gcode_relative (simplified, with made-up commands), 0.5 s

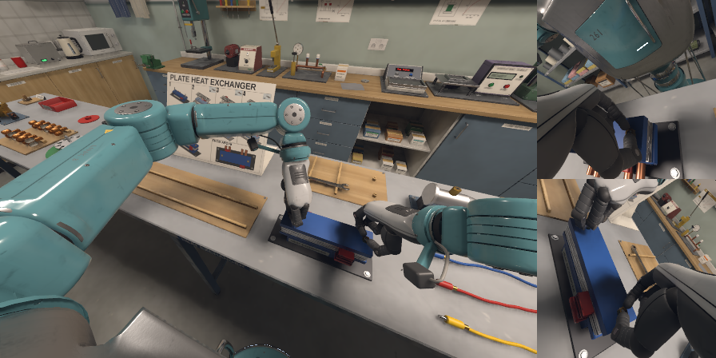R 423 -94 79, 0 0 -100, 82 58 0, 2, tips 18 34 106, 19 58 109, 7 45 63. L 422 73 79, -1 -1 -100, 82 57 -1, 2, tips 18 -34 107, 18 -57 108, 7 -45 63. Base. Head 22 44. Camera 170 31 441, 67 27 -69, 38 -93 0

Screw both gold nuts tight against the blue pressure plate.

T1 G91 G1 X-1.6 Y-1.4 Z-0.2 A0.1 B-0.2 C-42.1 S0.0
T2 G91 G1 X-2.1 Y0.8 Z-0.2 A-0.2 B-0.2 C-43.5 S0.0
